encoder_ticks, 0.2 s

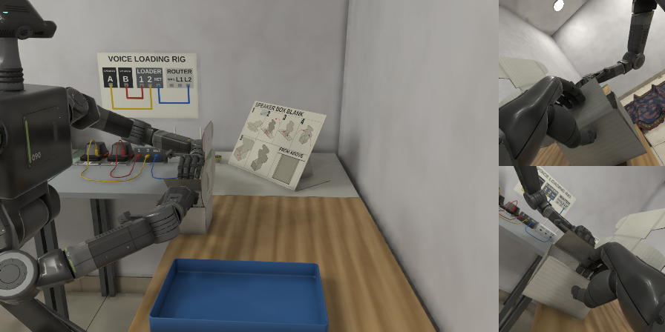R joints 39 25 -41 90 114 -58 -70, 434 39 81, -3 72 -70, -3 69 72, 22, tips 15 29 124, 21 66 126, 4 66 125, -13 66 122, -27 68 109. L joints 34 60 -42 96 -28 60 87, 409 174 105, 6 -76 -65, -5 65 -76, 55, tips 15 -12 124, 21 -81 126, 4 -82 125, -12 -81 122, -27 -84 109. Torso joints 270. Base. Camera 769 -998 555, -13 94 -31, 99 14 0
2493,2328,1578,3073,3347,1392,1250,22,15,29,124,21,66,126,4,66,125,-13,66,122,-27,68,109,2434,2735,1566,3143,1734,2731,3034,55,15,-12,124,21,-81,126,4,-82,125,-12,-81,122,-27,-84,109,270,0,0,2048

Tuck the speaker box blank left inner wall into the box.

2492,2327,1569,3066,3336,1391,1251,7,15,29,124,20,58,125,4,58,124,-12,66,122,-27,67,109,2566,2763,1465,3213,1548,2672,3217,55,15,-11,124,21,-82,126,4,-83,125,-12,-83,122,-27,-84,109,270,0,0,2048
